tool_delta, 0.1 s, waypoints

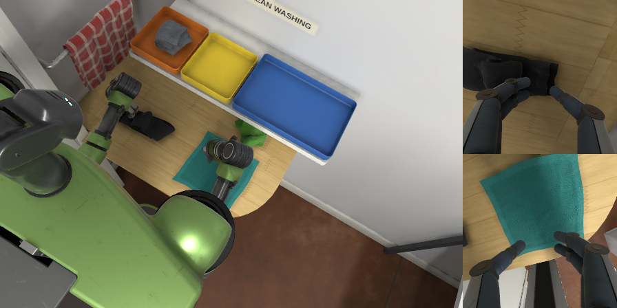R 70 1136 404, 0 100 0, 74 0 -67, 45, tips 0 -32 146, 12 30 147, -12 30 147. L -296 1228 648, 7 100 -2, -92 8 39, 31, tips 0 24 146, 12 -23 147, -12 -24 147. Base. Camera 1284, 11 93 36, 99 -11 0

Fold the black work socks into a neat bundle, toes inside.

R500501500500500499500t500500500i500500500m500500500 L500503538501501501501t500500500i500500500m500500500 B500500500
